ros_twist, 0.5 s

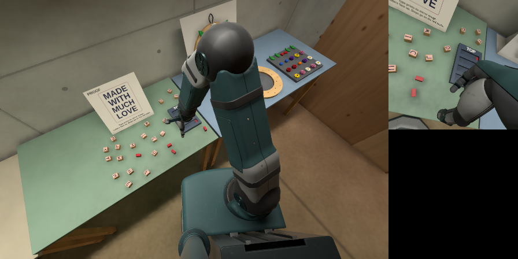R 403 199 206, -40 3 -92, 91 15 -39, 25, tips 15 19 124, 15 74 125, 6 44 74. Base. Camera -1 168 945, 49 -4 -87, -8 -100 0

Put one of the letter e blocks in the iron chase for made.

twist: {linear: {x: 0.000, y: 0.001, z: -0.001}, angular: {x: 0.00, y: 0.00, z: 0.00}}
gripper: {position: 0.024}
thumb: {thumb_x: 0.000, thumb_y: 0.000, thumb_z: 0.000}
index: {index_x: 0.000, index_y: 0.000, index_z: 0.000}
middle: {middle_x: 0.000, middle_y: 0.000, middle_z: 0.000}
cmd_vel: {linear: {x: 0.205, y: 0.001}, angular: {z: 0.021}}
